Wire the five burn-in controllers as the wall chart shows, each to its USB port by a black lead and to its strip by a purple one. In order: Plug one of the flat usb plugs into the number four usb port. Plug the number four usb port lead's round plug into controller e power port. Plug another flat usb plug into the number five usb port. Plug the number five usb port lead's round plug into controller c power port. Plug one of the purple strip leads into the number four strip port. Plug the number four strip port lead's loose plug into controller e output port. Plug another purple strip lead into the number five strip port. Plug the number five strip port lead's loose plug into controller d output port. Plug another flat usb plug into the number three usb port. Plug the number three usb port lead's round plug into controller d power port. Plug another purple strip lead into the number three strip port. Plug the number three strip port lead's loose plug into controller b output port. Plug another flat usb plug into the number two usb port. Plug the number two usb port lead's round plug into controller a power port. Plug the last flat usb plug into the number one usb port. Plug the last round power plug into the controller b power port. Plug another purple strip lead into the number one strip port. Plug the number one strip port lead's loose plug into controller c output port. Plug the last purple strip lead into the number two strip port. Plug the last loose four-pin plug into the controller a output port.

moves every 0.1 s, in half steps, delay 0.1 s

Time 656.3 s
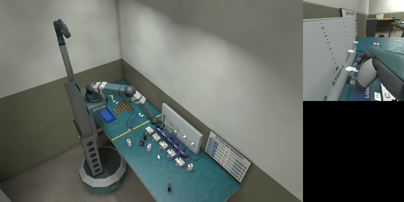C540 R559876580560571538554499416005t517532607i518559609m506545563e459771596

hold
hold
R504500503498498500500
R507500507
R508500511498498498500
R510498512
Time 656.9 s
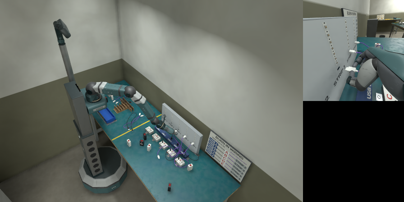C540 R561876582560570538555498417005t517532607i518559609m506545563e459773597

R512498512498498498500
R512498514498498498500
R512500514499498496500
R510500512
R509500508500498500500
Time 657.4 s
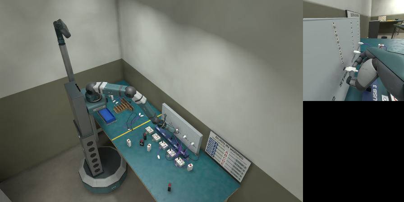C540 R564876585561569539557496418005t517532607i518559609m506545563e460775599

R505500505
R505500505
R507500507t501515492i504483489
R509500508500498498500t501518490i504481486
R509498508t502520488i505479484
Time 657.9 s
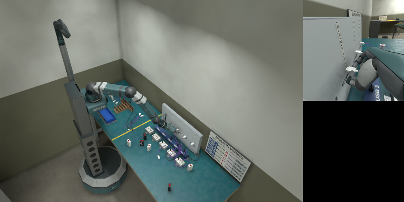C540 R565876586561569539557496418004t516533607i518559609m506545563e460776599

R509498510t503523486i505477482
R508500511t505525484i506475479
R508500511t505527482i506473477
R508500511498498500500
Rt506527481i506473478
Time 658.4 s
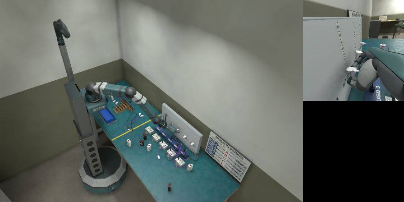C540 R565876586561569539557496418004t515533606i518560609m506545563e460776600

hold
R508500511
R508500513
R510500514
R510500514
